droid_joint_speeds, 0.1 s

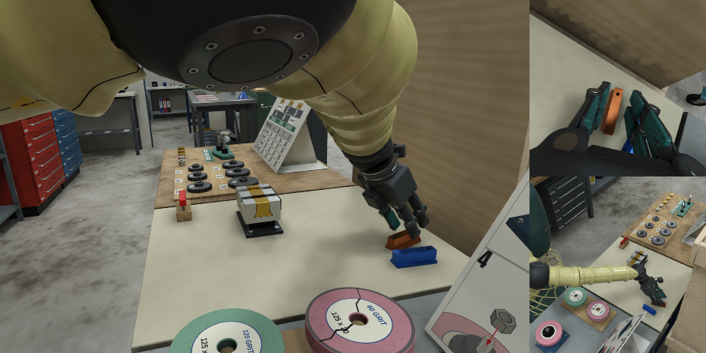R joints 110 40 53 85 75 45 61, 987 -308 53, 58 -5 -81, -9 -100 0, 35. Torso joints 589. Camera 394 -668 357, 54 78 -30, 81 -58 -3

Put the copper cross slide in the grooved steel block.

[-0.02, 0.00, -0.01, 0.02, -0.05, -0.02, 0.05, 0.69, 0.000]
